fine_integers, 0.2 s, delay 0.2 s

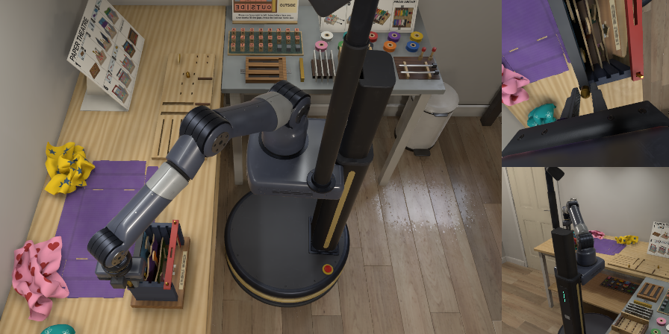R 450 515 175, 2 1 -100, -100 -5 -2, 23. Base. Camera 104 876 1293, 4 -56 -83, -100 -7 0
45037,51503,17526,-22614,21555,-135,2279,0,0,0

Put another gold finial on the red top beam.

44965,50914,20876,-22609,21551,-131,2279,6,-22,0
